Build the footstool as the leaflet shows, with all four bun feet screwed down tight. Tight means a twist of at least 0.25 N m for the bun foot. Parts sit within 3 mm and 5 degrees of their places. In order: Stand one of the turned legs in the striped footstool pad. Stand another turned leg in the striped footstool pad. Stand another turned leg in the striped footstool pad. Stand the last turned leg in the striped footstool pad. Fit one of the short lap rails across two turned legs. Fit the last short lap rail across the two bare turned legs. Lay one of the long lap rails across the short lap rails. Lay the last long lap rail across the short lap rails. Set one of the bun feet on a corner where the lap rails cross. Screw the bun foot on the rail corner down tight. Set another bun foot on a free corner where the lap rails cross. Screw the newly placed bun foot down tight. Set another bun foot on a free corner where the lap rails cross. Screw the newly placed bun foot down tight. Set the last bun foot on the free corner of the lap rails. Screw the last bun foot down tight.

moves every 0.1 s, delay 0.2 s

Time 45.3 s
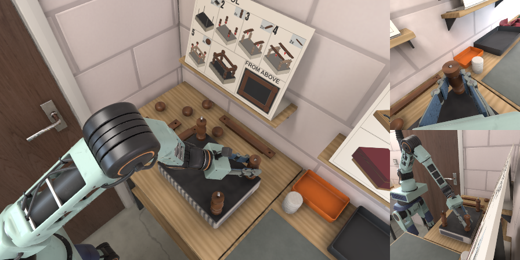C551 R550693367586548517519500402033e477583315

R499507500
R499501500
hold
hold
R500501500500500501515
hold
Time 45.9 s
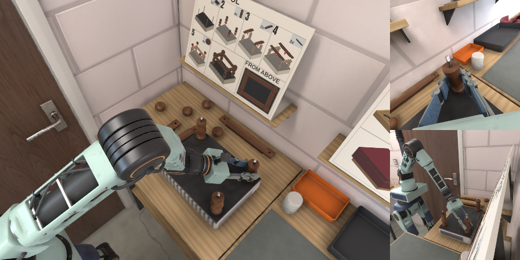C551 R550697367586548517519500402033e479586316

hold
hold
R497496499
R492491499
R487485498
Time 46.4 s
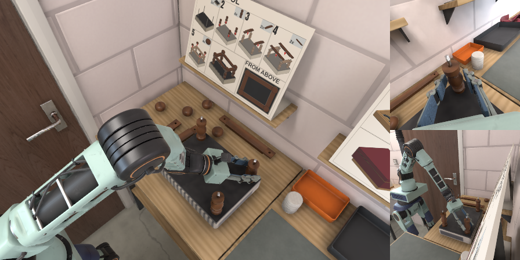C551 R550697367586549517519500402048e478586316

R482482498
R477480500499499501500
R470479504499498501500
R462481511499497502500
R457487518499495504500e478481501
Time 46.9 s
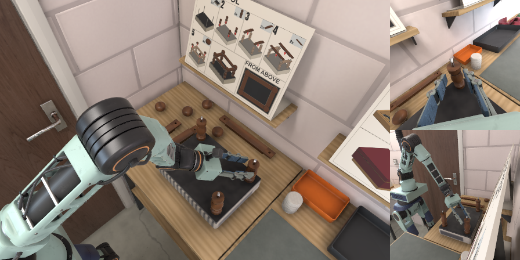C551 R540688367585550518520500402048e469575314

R455492526498493505500e481485503
R456496531498492506500
R459500535497492506500
R461503536497492506500
R461506537498491506500
